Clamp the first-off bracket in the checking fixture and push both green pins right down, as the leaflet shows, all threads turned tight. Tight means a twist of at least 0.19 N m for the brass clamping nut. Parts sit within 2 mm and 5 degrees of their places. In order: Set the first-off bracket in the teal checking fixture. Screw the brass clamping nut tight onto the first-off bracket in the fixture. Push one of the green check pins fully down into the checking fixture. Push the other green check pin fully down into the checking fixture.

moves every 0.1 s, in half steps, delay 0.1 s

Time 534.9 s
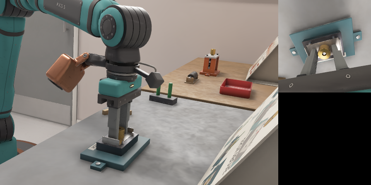C515 R491570407500600500464500407033

R499496502498368499500
R499498502500360500500
R499498502500358500500
R499498502500358500500
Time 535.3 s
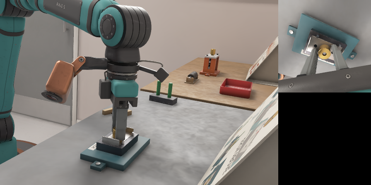C515 R491570407500600500535500406033

R499496502498358499500
R499496504498358499500
R499496504498356499500
R499498504498356499500
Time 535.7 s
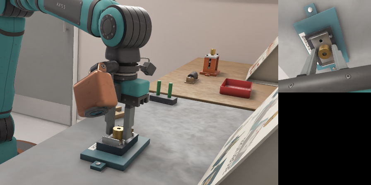C515 R491570407500600500592500460033

R499498502500356500500
R499498502500358500500
R499496502500358500500
R499496502501358498500
